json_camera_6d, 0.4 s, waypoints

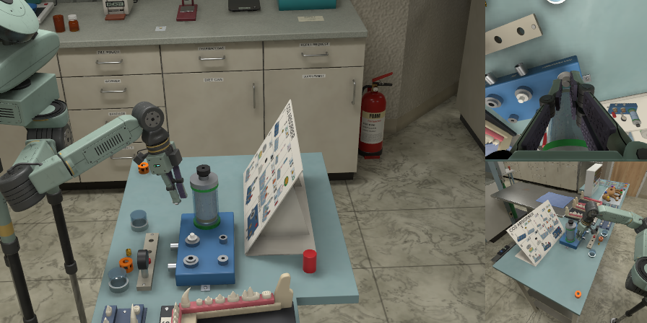R -182 93 1781, 26 86 45, 27 -51 82, 11. Base. Camera 1090, -3 -86 -50
{"arm": {"position": [-0.182, 0.093, 1.781], "rotation": [-0.926, 0.091, 0.366, 0.273, -0.508, 0.817], "gripper": 0.011}, "base": [0.000, 0.000, 0.000]}

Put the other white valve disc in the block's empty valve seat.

{"arm": {"position": [-0.174, 0.160, 1.682], "rotation": [-0.903, 0.048, 0.428, 0.350, -0.496, 0.795], "gripper": 0.009}, "base": [0.000, 0.000, 0.000]}
